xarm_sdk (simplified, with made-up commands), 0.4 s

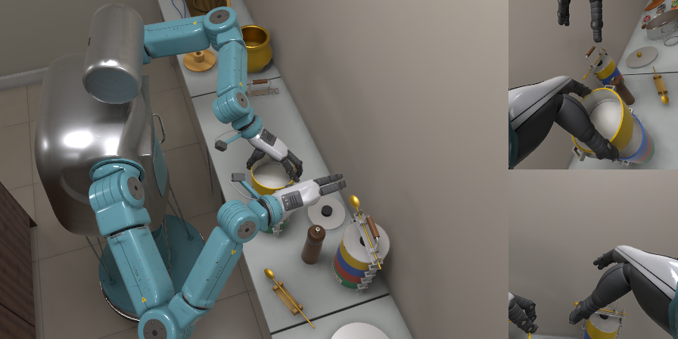R 516 -283 378, 52 53 -67, 84 -17 52, 96, tips 15 -12 123, 21 106 124, 4 106 125. L 449 -155 259, 5 -11 -99, -89 45 -9, 96, tips 15 19 120, 22 -111 122, 4 -109 124. Base. Camera 289 -793 1247, 9 55 -83, 99 -15 1
right.set_servo_cartesian([515.7, -282.8, 377.5, 142.1, -31.8, 100.9])
right.set_gripper_position(850)
right.move_thumb(15.0, -12.0, 123.1)
right.move_index(21.2, 105.6, 124.2)
right.move_middle(4.0, 106.3, 125.3)
left.set_servo_cartesian([448.8, -155.0, 258.9, -174.8, -4.2, -117.2])
left.set_gripper_position(850)
left.move_thumb(14.7, 18.7, 119.7)
left.move_index(21.6, -111.0, 122.0)
left.move_middle(4.2, -108.8, 124.1)
base.move(0.0, 0.0, 0.0)

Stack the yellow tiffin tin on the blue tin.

right.set_servo_cartesian([515.6, -282.8, 377.8, 142.1, -31.8, 101.0])
left.set_servo_cartesian([448.5, -154.9, 217.0, -174.7, -4.2, -117.1])
left.move_thumb(13.7, 2.3, 123.8)
left.move_index(21.1, -93.5, 127.3)
left.move_middle(4.9, -101.0, 125.1)
